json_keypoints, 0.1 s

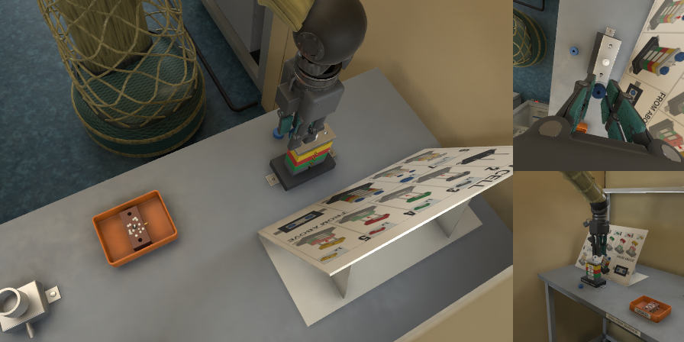R 899 -65 177, 0 0 -100, 98 -18 1, 21. Camera 1110 -380 760, -30 32 -90, 63 77 7
{"arm": {"points": [898.7, -64.6, 296.7, 878.9, -61.4, 176.6, 919.6, -68.9, 176.8]}}

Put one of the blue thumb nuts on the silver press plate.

{"arm": {"points": [901.3, -50.7, 283.1, 885.9, -47.9, 163.0, 917.8, -53.8, 163.2]}}
